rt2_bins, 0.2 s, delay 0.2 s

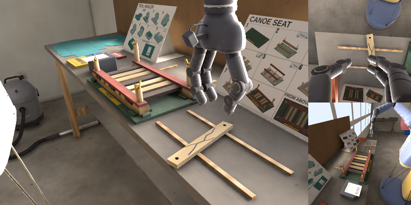R 624 -253 993, 0 0 -100, -17 99 0, 44, tips 0 -34 176, 15 32 178, -15 33 178. Base. Camera 336 -698 1244, 28 86 -43, 93 -35 -8

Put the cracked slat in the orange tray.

0 117 140 105 128 128 142 182 128 128 128 128 128 128 128 128 128 128 128 128
